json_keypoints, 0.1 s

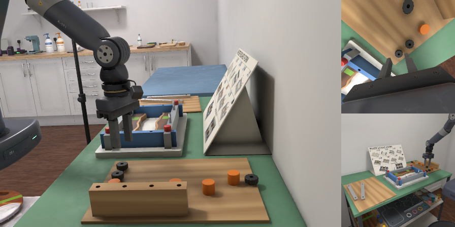R 514 -64 96, 0 1 -100, -42 -91 -1, 37. Base. Camera 736 -790 379, -12 95 -28, 99 11 -7
{"arm": {"points": [513.9, -64.8, 216.3, 525.8, -38.2, 96.4, 501.8, -89.9, 96.1]}, "base": [0.0, 0.0, 0.000]}

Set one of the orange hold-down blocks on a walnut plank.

{"arm": {"points": [513.9, -101.4, 216.7, 521.6, -73.7, 96.7, 506.1, -128.5, 96.6]}, "base": [0.0, 0.2, 0.000]}
